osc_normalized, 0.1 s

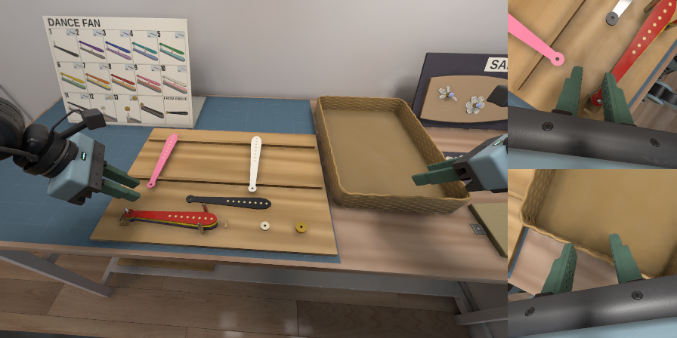R 489 -310 121, 42 29 -86, 56 -83 -1, 39. L 449 263 81, 20 -43 -88, -91 -42 0, 24. Base. Camera 215 5 432, 65 4 -76, 6 -100 0

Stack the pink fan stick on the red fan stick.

[0.000, 0.000, 0.000, 0.000, 0.000, 0.000, 0.28, 0.027, -0.001, 0.004, -0.002, -0.003, 0.110, 0.56, 0.000, 0.000, 0.000]
